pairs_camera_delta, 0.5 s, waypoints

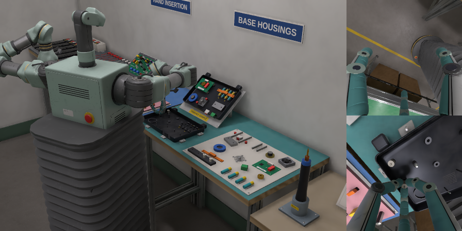R -71 -23 2107, 2 90 44, -41 41 -82, 8, tips 0 -11 146, 10 6 147, -11 6 146. L -596 -176 1931, 2 90 44, 100 -6 7, 142, tips 0 82 147, 71 -41 147, -71 -41 147. Base. Camera 1711, -2 -90 -44

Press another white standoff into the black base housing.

R: position x=+1 y=+9 z=+4 grip=-8 thumb thumb_x=+0 thumb_y=+9 thumb_z=-4 index index_x=-10 index_y=-7 index_z=-6 middle middle_x=+10 middle_y=-6 middle_z=-6 | L: position x=+0 y=+0 z=+0 | base forward=+0 left=+0 turn_left=+0.0
